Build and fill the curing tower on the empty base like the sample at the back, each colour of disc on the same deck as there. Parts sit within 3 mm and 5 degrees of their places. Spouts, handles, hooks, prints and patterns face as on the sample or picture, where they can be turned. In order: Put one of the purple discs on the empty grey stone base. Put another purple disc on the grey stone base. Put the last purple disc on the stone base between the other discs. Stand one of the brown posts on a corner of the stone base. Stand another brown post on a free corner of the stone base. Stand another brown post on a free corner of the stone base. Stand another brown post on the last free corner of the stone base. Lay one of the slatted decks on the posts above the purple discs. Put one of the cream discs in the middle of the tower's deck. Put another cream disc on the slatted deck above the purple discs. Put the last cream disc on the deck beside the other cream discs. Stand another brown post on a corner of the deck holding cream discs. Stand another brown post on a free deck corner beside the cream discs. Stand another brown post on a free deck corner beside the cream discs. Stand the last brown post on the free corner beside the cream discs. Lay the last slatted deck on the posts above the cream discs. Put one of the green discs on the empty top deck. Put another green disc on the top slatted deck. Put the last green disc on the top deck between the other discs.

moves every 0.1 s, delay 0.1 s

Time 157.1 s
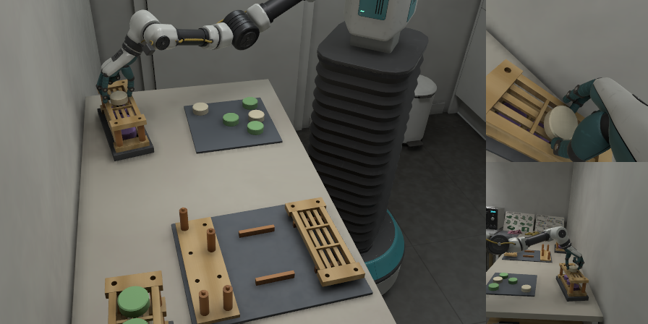C538 R406693580500600499408500462052t515519624i523592628m506579625r490543556l478541551e498660629

R502501501
hold
hold
Rt500509498m500490498
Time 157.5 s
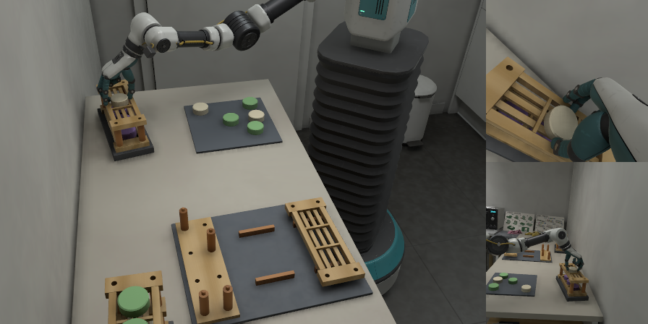C538 R406693580500600499408499462052t515519624i523592628m507579625r490543556l478541551e498660629

R502499501t500503500m500497500
Rt500499500i500501500m500501500
R502497501t500497500i500503500m500503500
R502492501t500495500i500504500m500505500
R503485501t500485500i500507498m500510500r500500503l500500503
R508477504500501501500t500487500i500508498m500508500r500499504l500499503
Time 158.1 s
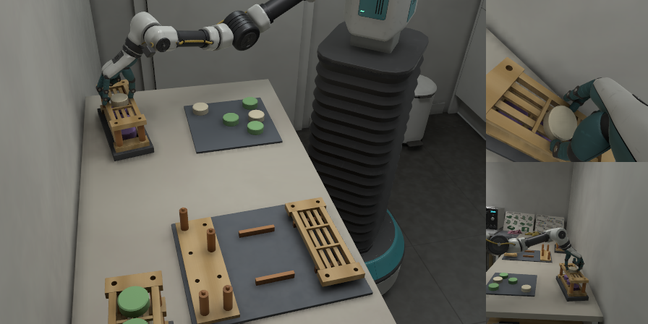C538 R406692580500600499408499462064t515512625i523596627m507586626r490543557l478541551e498660629

R515475507500502501500t500492500i500506499r500498507l501498506
R527483514500504500500i500503499m500501500l500499504
R538494519500506499500i500497500r500500503l500500503
R545505523500507499500i500496500r500500502l500500502
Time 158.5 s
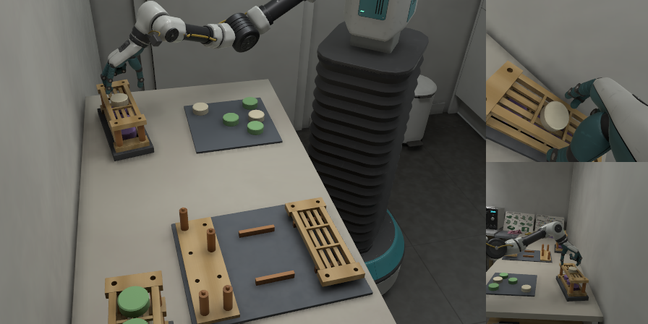C538 R415685585499600499406499466076t515504624i523600626m507590626r490541563l478540557e499667638

R549511524500507499500i500494500r500500502
R550515524500507499500i500492500
R549517524500507499500l500500501
R549518524500507499500r500499501
